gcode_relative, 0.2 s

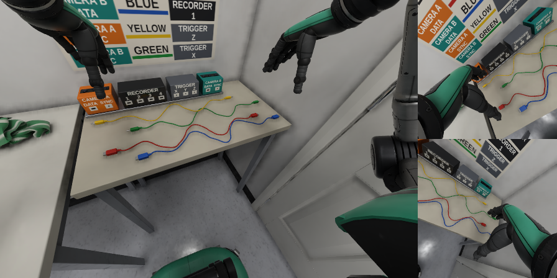R 450 -321 1068, -1 0 -100, 100 0 -1, 96, tips 15 -12 123, 21 106 124, 4 106 125, -13 107 122, -28 104 102. L 534 82 1054, -1 0 -100, -100 0 1, 96, tips 15 12 123, 21 -106 124, 4 -106 125, -13 -107 122, -28 -104 102. Base. Camera 179 -29 1208, 62 -26 -74, -32 -95 7

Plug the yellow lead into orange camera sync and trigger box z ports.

T1 G91 G1 X-0.5 Y0.5 Z-18.0
T2 G91 G1 X0.5 Y0.1 Z-17.9
